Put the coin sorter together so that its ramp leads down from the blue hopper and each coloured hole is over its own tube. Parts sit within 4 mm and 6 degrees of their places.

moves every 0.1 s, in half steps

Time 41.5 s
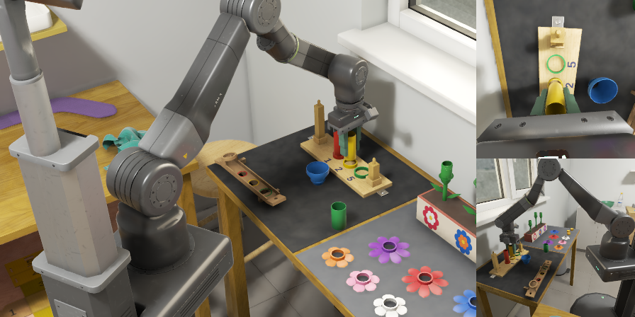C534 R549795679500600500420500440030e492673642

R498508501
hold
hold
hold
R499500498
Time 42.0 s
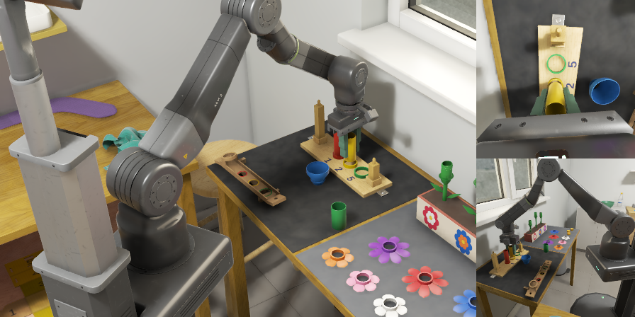C534 R549797679500600500420500440030e492674642

R500504500
R500506500
R499506498
R499506498
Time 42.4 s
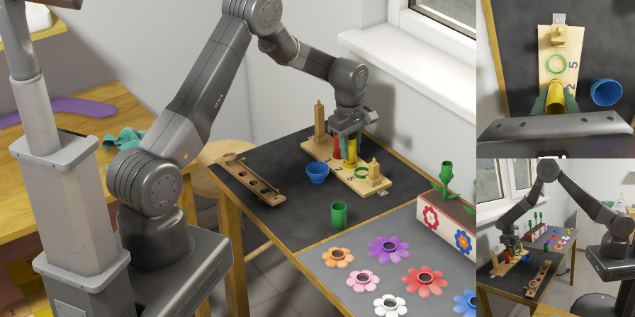C534 R549798679500600500420500440030e493674643

R497508499
R497508499
R497506499
R499506498
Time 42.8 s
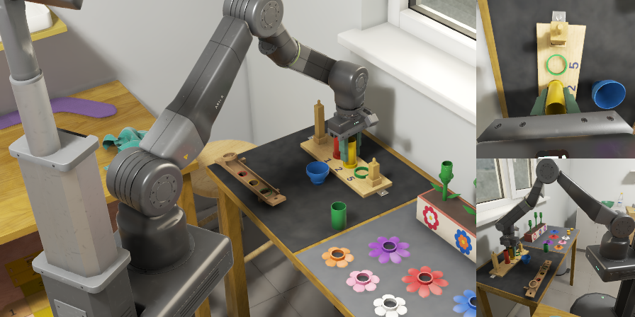C534 R549800679500600500420500440030e493676643

R499508498
hold
hold
R497500499500500500519
R497498499
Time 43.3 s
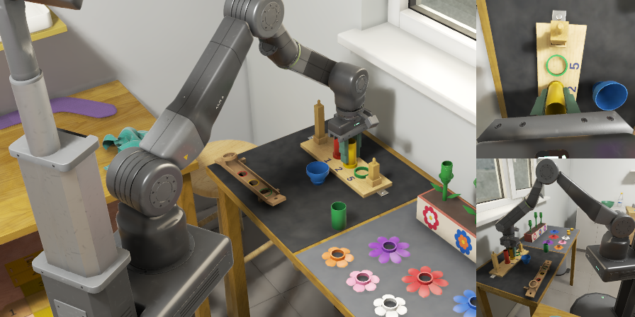C534 R549801679500600500420500440030e494676643

hold
hold
hold
R500488500
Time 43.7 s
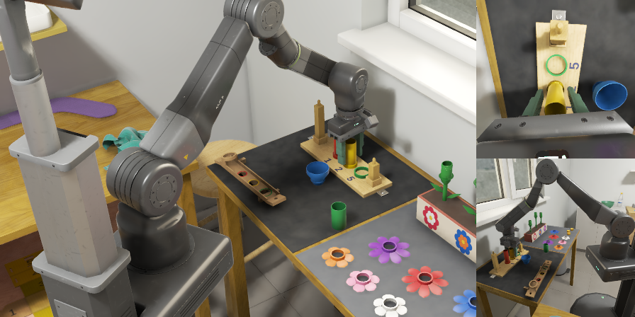C534 R549801679500600500420500440049e494676643

R500476500
R499458498
R496442498
R497434495
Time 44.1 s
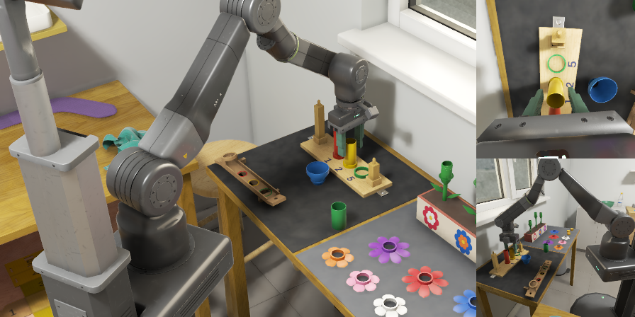C534 R549793679500600500420500440049e491671641

R497438490500500500510
R492450466
R484464440
R479476417
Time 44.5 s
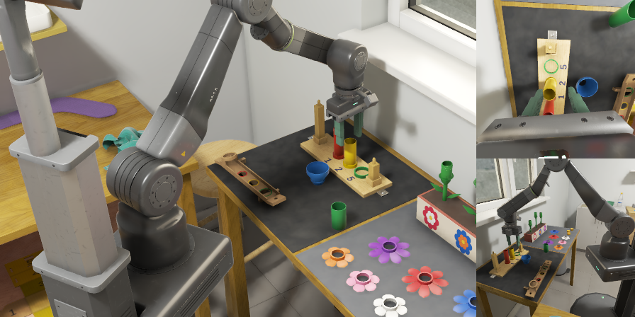C534 R547782672500600500420500440058e488662634

R477488405
R477498400
R476504398
R476510398
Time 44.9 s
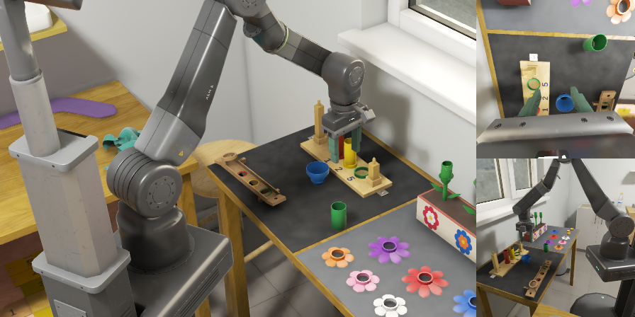C534 R542781651500600500420500440059e486654623

R475514401
R476518403
R476520407
R480522422
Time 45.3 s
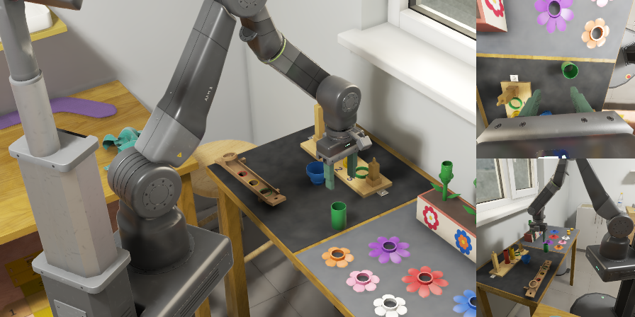C534 R538785632500600500420500440059e487650614

R484524437
R489524460
R493518481
R498508492
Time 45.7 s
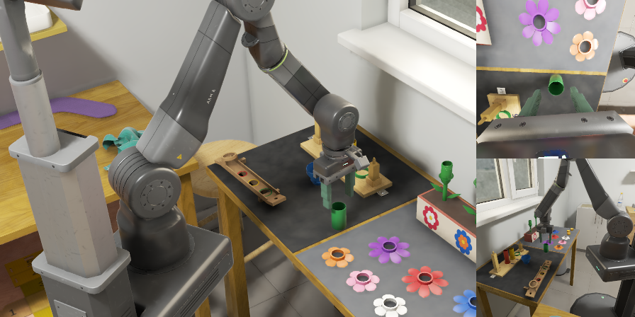C534 R535790620500600500420500440059e490651612

hold
hold
hold
hold
R498506501
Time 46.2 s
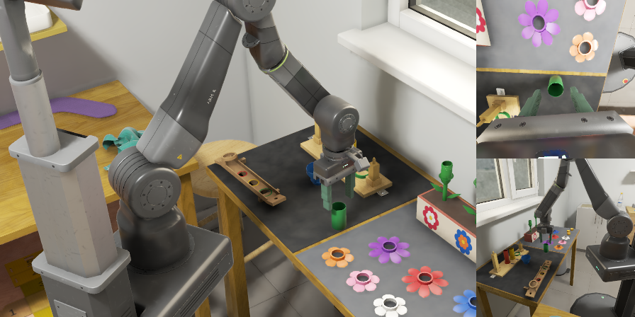C534 R535791620500600500420500440059e490651612

R498514501
R497528499
R497538499
R497544499
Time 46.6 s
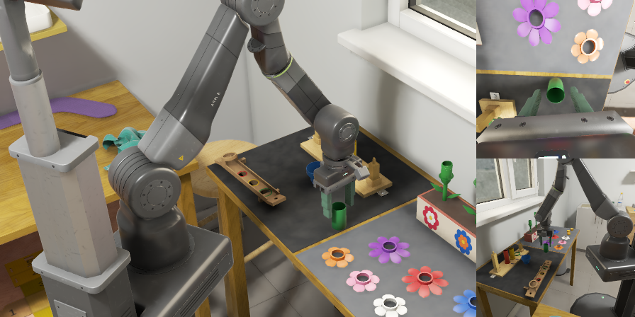C534 R535798620500600500420500440059e494655614

R498542501
R497532499
R497518499
hold
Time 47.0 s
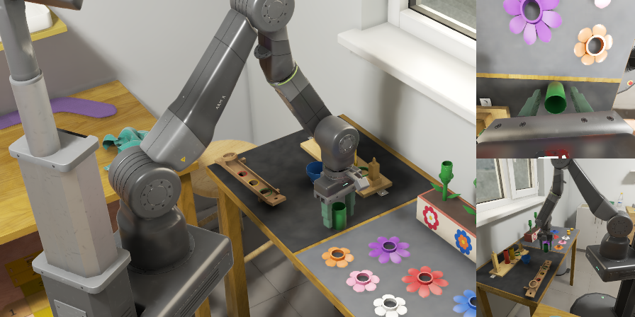C534 R535804620500600500420500440059e498660617

hold
R499498498500500500469
hold
hold
hold
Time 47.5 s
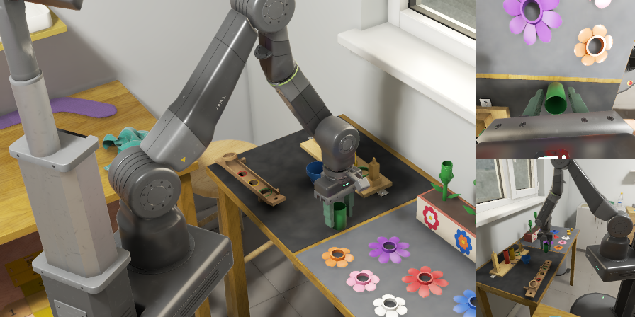C534 R535804620500600500420500440038e499660617

hold
hold
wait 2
R498488501500500500490
R498476501
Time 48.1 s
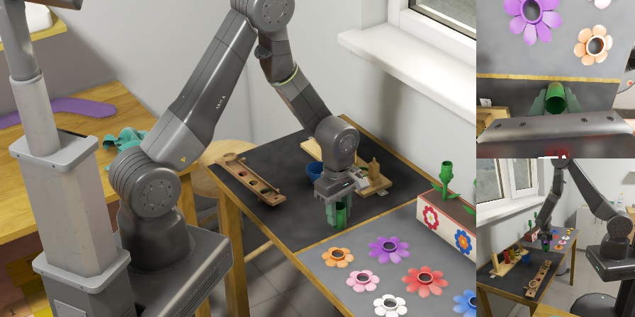C534 R535804620500600500420500440034e498660617

R500460507
R505446516
R516440539
R526444564
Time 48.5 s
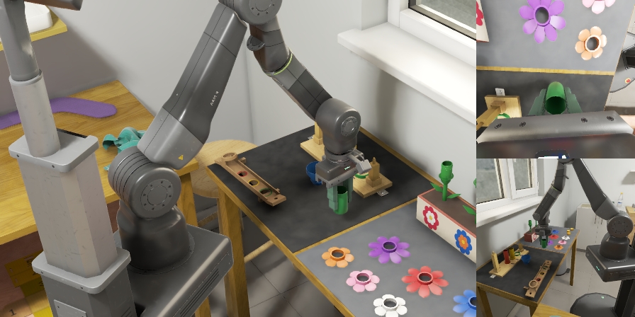C534 R537794623500600500420500440034e492654615

R531452581
R535460588
R537468592
R537474592
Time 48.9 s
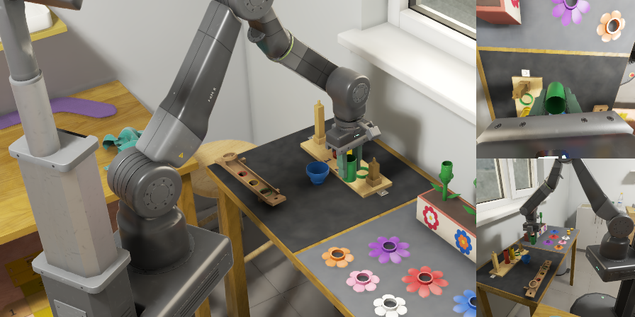C534 R545784643499600500420499440034e489655621

R535480593
R534486591
R532496579
R526508561
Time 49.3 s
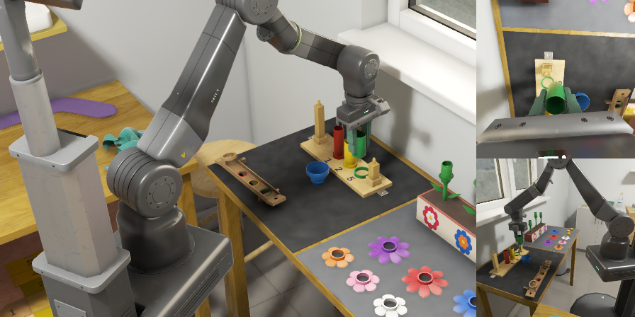C534 R553781663499600499420499440034e491662630

R514524536
R504538514
R499550503
R499556498
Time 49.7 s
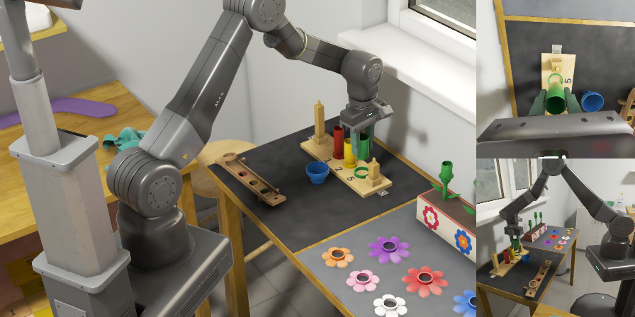C534 R555789668499600500420499440034e495669634

R499546498
R499528498
R496512498
hold
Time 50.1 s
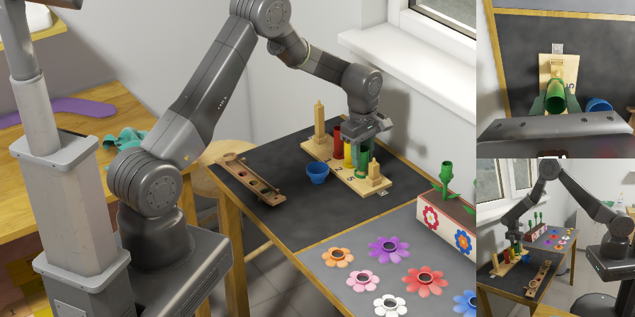C534 R555797668499600500420499440034e497673636

hold
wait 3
R498500501
R498504501
R499506498
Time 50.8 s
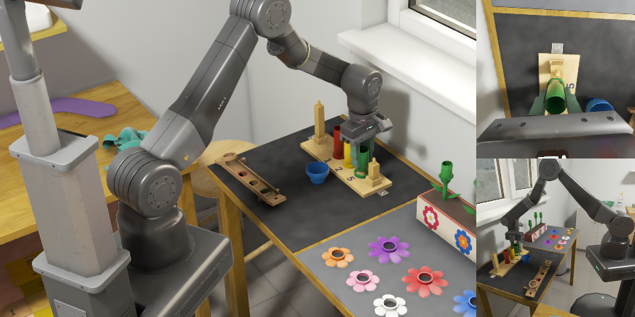C534 R555797668500600500420500440034e497673637

R499506498
R497506499
R497508499
R497508499
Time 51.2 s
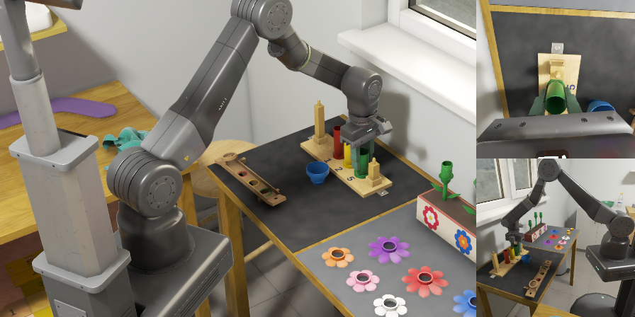C534 R555799668500600500420500440034e498674637

R499508498
R499508498
R499506498
R497502499
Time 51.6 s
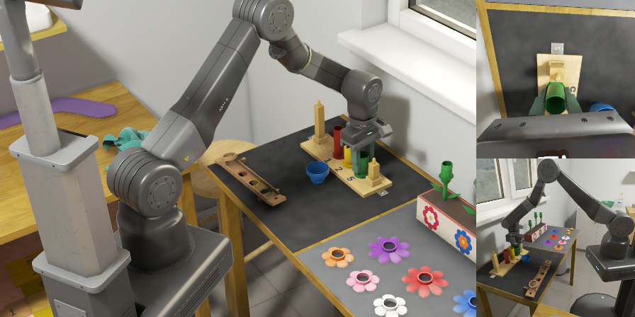C534 R555801667500600500420500440034e498675638

hold
hold
R498500501500500500519
R498498501
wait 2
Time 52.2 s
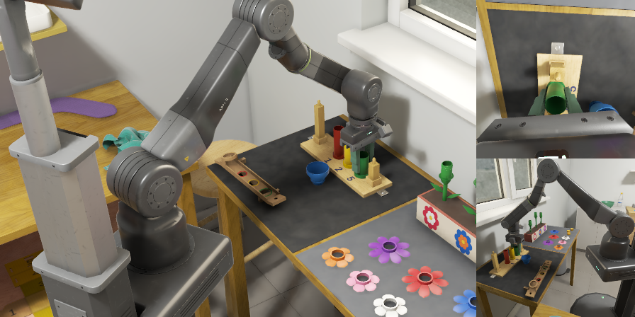C534 R555801668500600500420500440044e498675638

hold
hold
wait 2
R499488498
R499476498
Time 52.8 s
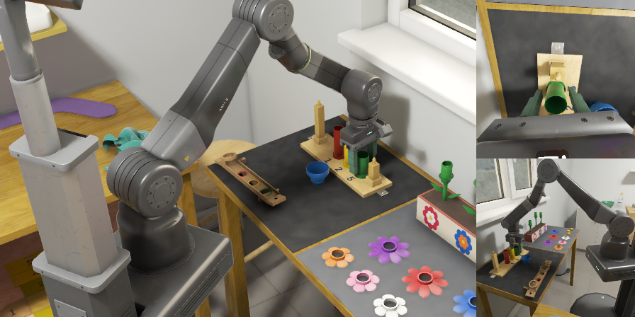C534 R555800668500600500420500440053e498675637

R497458499
R495444499
R486432499
R469434499500502500512
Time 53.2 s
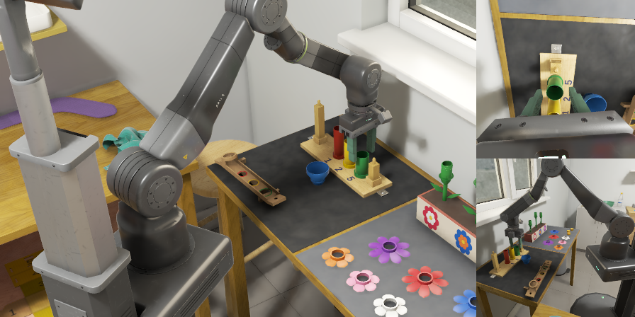C534 R554789667500600500420500440053e494668634

R440446500
R415460501
R402476502500502500500
R398488499
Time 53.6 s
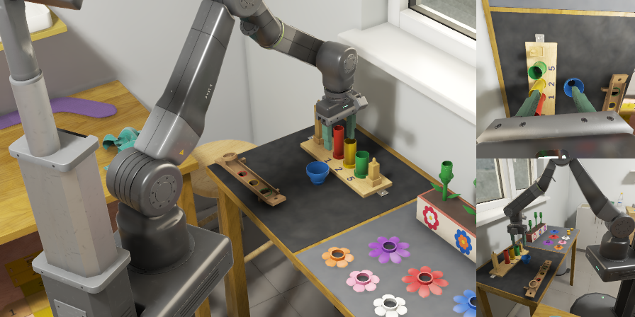C534 R538780668500600500419500441065e482657631

R398498499500502500500
R398504499500502500500
R398510499
R399514501498502501500
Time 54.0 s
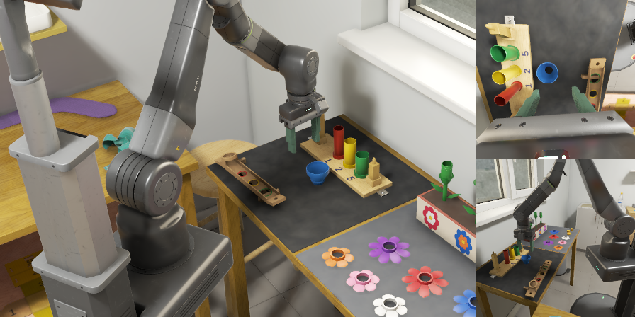C534 R516781668500600500418500442065e470650631

R401520500501504502500
R402524499501504502500
R405528500
R409534500
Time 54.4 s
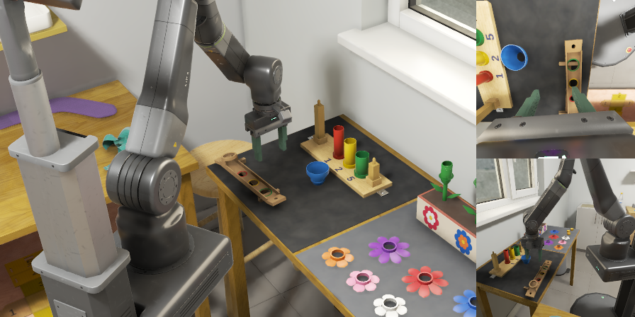C534 R497786668500600500417500444065e460649635

R426538499
R444536500500502500500
R467530499
R485520497
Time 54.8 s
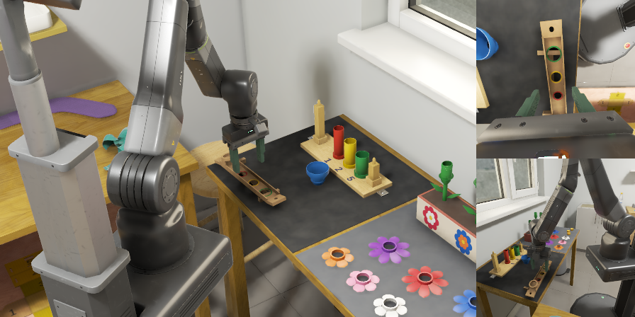C534 R482795668500600500416500445065e455652641

R496510498
hold
hold
hold
R501506497
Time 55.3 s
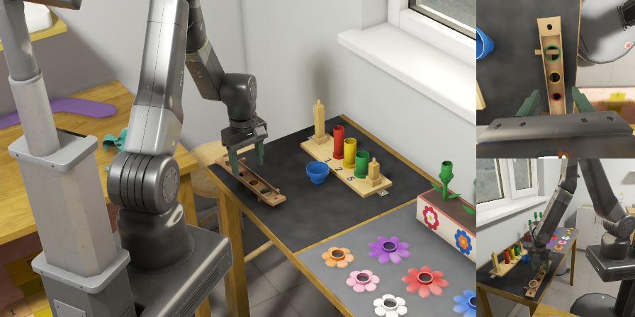C534 R482796668500600500417500445065e455652642

R501516497
R499530498
R499538498
R499534498
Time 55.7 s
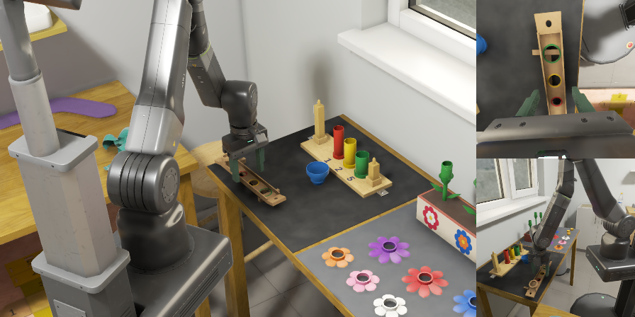C534 R482802668500600500417500445065e457657647

R499522498
R499510498
hold
hold
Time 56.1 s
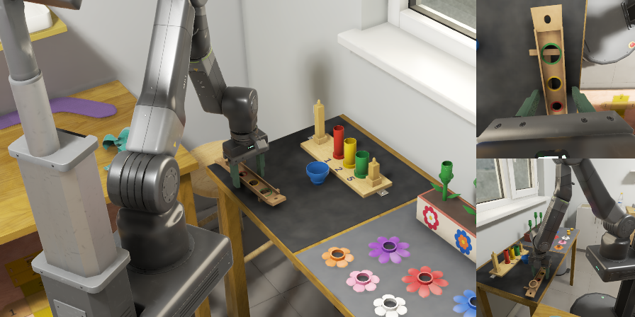C534 R482805668500600500417500445065e458659649

R500498500500500500470
hold
hold
hold
hold
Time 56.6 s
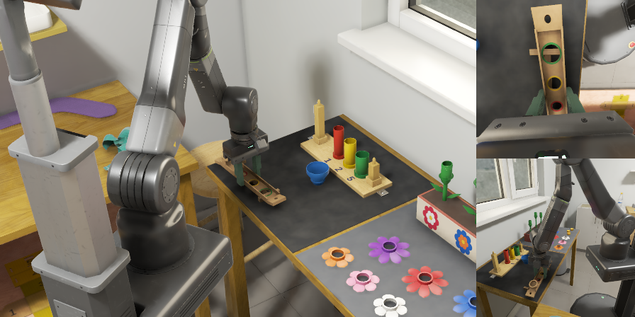C534 R482805668500600500417500445040e458659649

hold
R501498497501500502493
hold
R499500498500500500500
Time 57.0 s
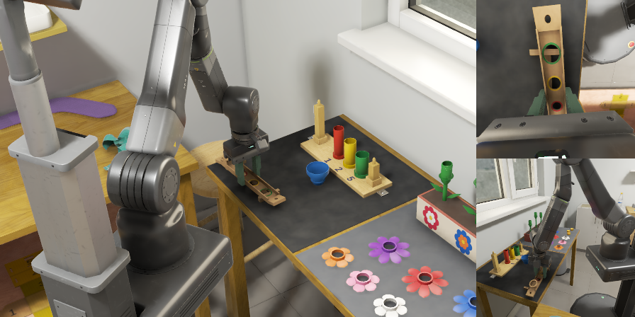C534 R482805668499600500416499445037e458659649

hold
hold
hold
R499490498500500500506
